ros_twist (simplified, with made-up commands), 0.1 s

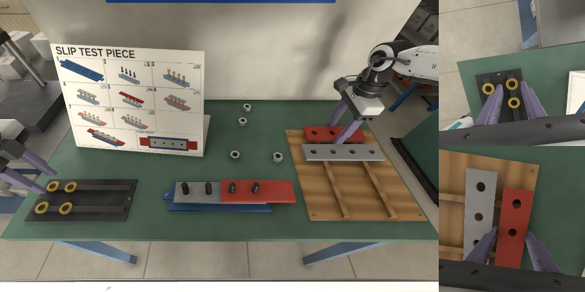R 563 -383 829, 0 0 -100, 100 -1 0, 63. L 377 463 849, 0 0 -100, 100 -1 0, 40. Base. Head 0 53. Camera 144 0 1305, 61 0 -80, 0 -100 0

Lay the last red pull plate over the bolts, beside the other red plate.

right_twist: {linear: {x: 0.000, y: 0.000, z: 0.000}, angular: {x: 0.00, y: 0.00, z: 0.00}}
right_gripper: {position: 0.022}
left_twist: {linear: {x: 0.000, y: 0.000, z: 0.000}, angular: {x: 0.00, y: 0.00, z: 0.00}}
left_gripper: {position: 0.040}
cmd_vel: {linear: {x: 0.000, y: 0.000}, angular: {z: 0.00}}
head: {pan: 0.00, tilt: 0.00}
